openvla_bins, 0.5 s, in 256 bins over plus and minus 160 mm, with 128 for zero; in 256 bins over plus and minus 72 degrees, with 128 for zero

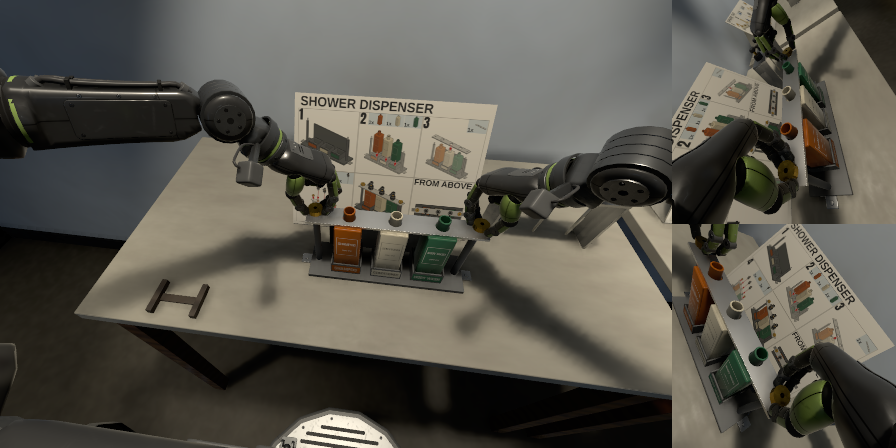R 255 0 513, 1 64 77, -44 -69 58, 19, tips 15 29 124, 23 62 126, 6 63 125, -10 43 56, -22 42 51. L -39 -30 539, 0 64 77, -97 19 -16, 18, tips 15 -30 123, 24 -63 125, 5 -63 125, -10 -43 56, -22 -42 51. Base. Head 7 50. Camera 570, 0 -64 -77

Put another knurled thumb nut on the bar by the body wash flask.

127 127 128 129 184 195 9 127 127 128 128 128 128 128 128 128 128 128 128 128 128 128 128 127 129 128 184 196 9 128 128 128 128 128 128 128 128 128 128 128 128 128 128 128 128 128 128 128 128
